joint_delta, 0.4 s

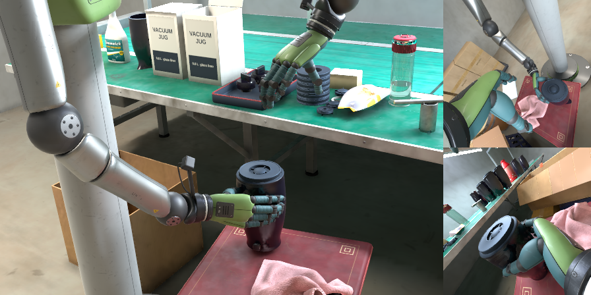R joints 7 13 -65 50 53 39 57, 408 4 601, 36 89 -29, 93 -38 1, 96, tips 14 -12 123, 20 109 123, 3 109 124, -13 106 122, -28 100 104. L joints 71 11 -90 61 113 -83 -102, 495 -20 857, -1 -1 -100, 84 55 -1, 96, tips 15 17 120, 21 -107 124, 4 -112 123, -13 -112 119, -28 -106 101. Camera 567 -1081 1244, -19 89 -42, 98 18 -7

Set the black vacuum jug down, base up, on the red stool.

R521474470421479548570495t500525502i500473506m500489501r502489502 L500500500500500500500499t500501499i500496498m500500500r500501500l499497497
